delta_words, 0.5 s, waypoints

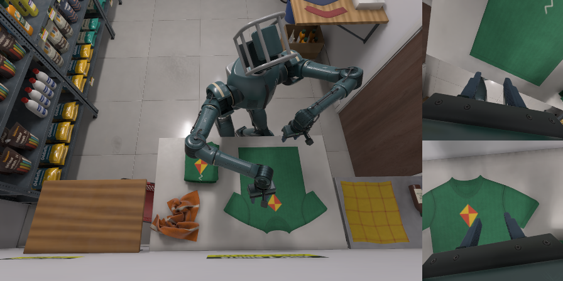R 200 1055 161, 5 95 -30, -98 -1 -18, 50. L 371 1032 456, 0 100 0, -98 1 -22, 50. Base. Camera 1182, -2 92 40, 100 2 0

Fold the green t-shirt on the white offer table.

R right 6 down 77 near 87 tipnear 7 cw 9 L left 153 down 94 near 14 cw 11
